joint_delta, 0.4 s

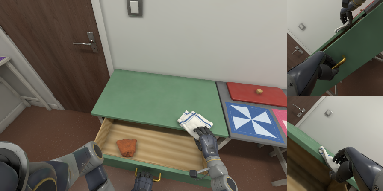R joints 23 -20 -2 90 110 -37 -118, 461 -198 806, 73 18 -66, 64 16 75, 34, tips 15 21 124, 21 70 125, 4 70 125, -12 72 122, -28 90 109. L joints 10 24 -147 79 -36 -106 133, 236 13 695, 51 -4 -86, -86 8 -51, 0, tips 16 -48 122, 21 -58 125, 5 -51 125, -12 -56 121, -27 -60 109. Torso joints 596. Base. Camera 110 14 1456, 65 13 -75, 19 -98 0

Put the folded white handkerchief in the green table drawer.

R498504496501498506504489t500504500i500493500m500492500r500490500l500500500 L501498498505498491502500t500475486i499516494m500505498r500502499l501505499 B500500500
